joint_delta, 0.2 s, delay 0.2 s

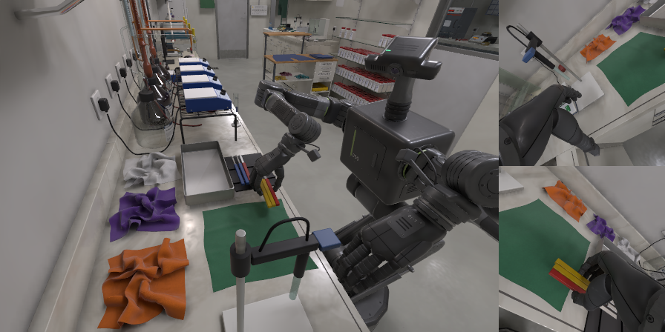R joints 111 16 -89 110 -112 92 -87, 460 28 57, -1 -1 -100, 100 1 -1, 33, tips 15 22 124, 20 70 125, 4 69 125, -13 68 122, -28 66 109. L joints 111 86 -66 123 89 -92 36, 388 374 153, 0 0 -100, -100 0 0, 96, tips 15 12 123, 21 -106 124, 4 -106 125, -13 -107 122, -28 -104 102. Torso joints 207. Base. Camera 675 561 547, -23 -79 -57, -96 26 2

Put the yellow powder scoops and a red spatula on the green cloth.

R495362491336488481480485t499514497i501492498m500496499r500497499l500500500 L499507501499501502492500 B500500500
